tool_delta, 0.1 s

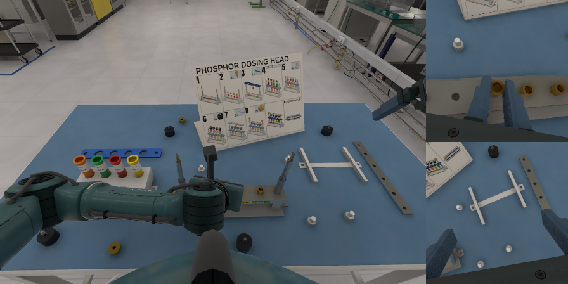R 399 247 322, 8 87 49, 99 0 -17, 110. L 22 438 291, 17 70 69, 97 0 -24, 17. Base. Head 0 45. Camera 549, 0 70 71, 100 0 0

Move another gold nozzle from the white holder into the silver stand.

L498499502500500500483
